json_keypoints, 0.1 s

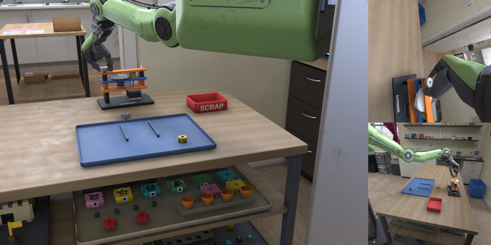R 712 -401 985, -5 -44 -90, 99 10 -11, 16, tips 15 26 124, 15 69 125, 7 44 64, -10 41 57. Base. Camera -135 445 1245, 51 -78 -36, -84 -54 -1
{"arm": {"points": [718.4, -347.5, 1092.5, 694.4, -402.4, 987.0, 729.6, -398.8, 983.2], "thumb": [14.8, 25.7, 123.7], "index": [14.5, 68.8, 125.4], "middle": [6.9, 43.9, 63.8], "ring": [-9.8, 41.0, 57.2]}, "base": [0.0, 0.0, 0.000]}

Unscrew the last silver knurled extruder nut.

{"arm": {"points": [730.2, -383.8, 1103.8, 692.7, -397.1, 988.8, 731.3, -407.2, 984.4], "thumb": [14.8, 22.7, 124.7], "index": [14.5, 72.5, 125.0], "middle": [6.9, 43.9, 69.8], "ring": [-9.8, 39.9, 63.2]}}
